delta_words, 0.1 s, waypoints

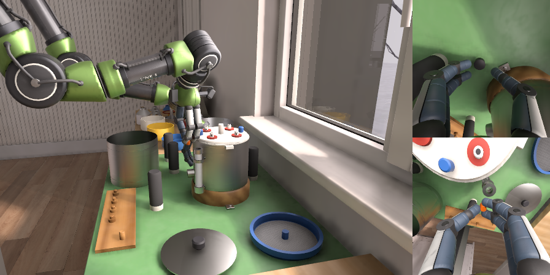R -55 240 786, -1 100 0, 58 0 -82, 0, tips 0 -10 145, 12 10 147, -12 6 147. L -31 400 1004, 0 100 0, 92 0 -39, 34, tips 0 26 146, 12 -26 146, -12 -25 147. Base. Camera 452, 0 29 96, 100 1 0

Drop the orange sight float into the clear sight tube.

R right 26 up 5 away 4 cw 3 close 1t500503499i500496499m500498499 L right 0 tipaway 0 close 1t500500500i500500501m500501500 B500500500
